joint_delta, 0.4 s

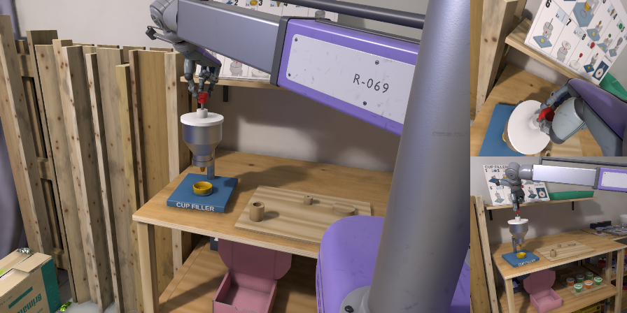R joints -48 98 268 -37 -89 76, 650 513 1119, 2 0 -100, 87 -50 2, 19, tips 13 29 121, 26 58 122, 4 68 124, -8 29 65, -17 31 57. Torso joints 711. Camera -269 268 1300, 92 15 -36, 17 -99 3

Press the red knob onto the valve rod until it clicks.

R505501497507499495502t500498499i501501500m497501499r500499500l501500500
